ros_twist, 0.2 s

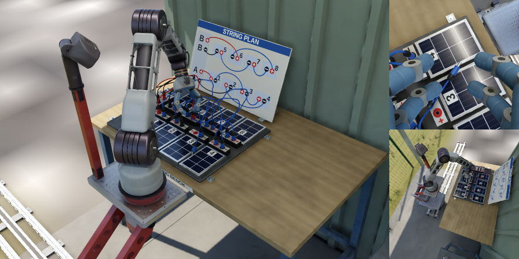R 638 178 242, -23 -48 -84, -91 42 1, 43, tips 18 -29 147, 18 30 147, -18 23 147, -18 -23 146. Camera -415 -1007 1267, 55 60 -58, 71 -70 -6

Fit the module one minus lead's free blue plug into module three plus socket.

twist: {linear: {x: 0.096, y: 0.028, z: -0.167}, angular: {x: -0.29, y: 0.24, z: -0.85}}
gripper: {position: 0.043}
thumb: {thumb_x: 0.000, thumb_y: 0.000, thumb_z: 0.000}
index: {index_x: 0.000, index_y: 0.000, index_z: 0.000}
middle: {middle_x: 0.000, middle_y: 0.000, middle_z: 0.000}
ring: {ring_x: 0.000, ring_y: 0.000, ring_z: 0.000}
